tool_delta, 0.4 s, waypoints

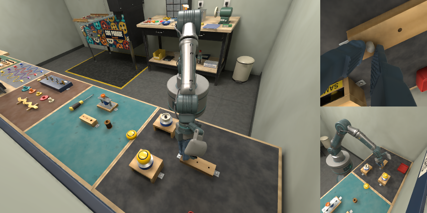R 55 609 322, -5 92 -38, 36 -33 -87, 14. Camera 651, -7 68 73, 100 10 0

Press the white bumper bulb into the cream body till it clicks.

R500500504501500500495
